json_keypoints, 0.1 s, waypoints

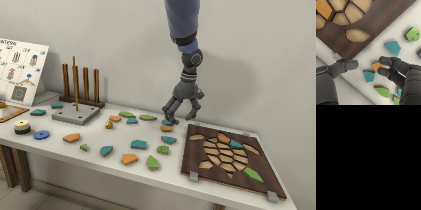R 568 -910 59, 0 -1 -100, -44 90 -1, 48, tips 0 -36 159, 15 34 160, -15 35 160. Base. Camera -91 -711 409, 91 -13 -39, -9 -99 11
{"arm": {"points": [567.8, -908.9, 179.0, 583.0, -941.0, 59.4, 553.2, -879.5, 58.6], "thumb": [0.0, -36.3, 158.5], "index": [15.2, 34.5, 160.2], "middle": [-15.2, 34.6, 160.3]}, "base": [0.0, 0.0, 0.000]}

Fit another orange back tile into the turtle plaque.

{"arm": {"points": [581.2, -873.1, 171.6, 592.2, -905.0, 51.6, 570.6, -841.3, 51.5], "thumb": [0.0, -36.2, 158.5], "index": [15.2, 34.2, 160.1], "middle": [-15.2, 34.4, 160.2]}, "base": [0.1, -0.1, 0.000]}
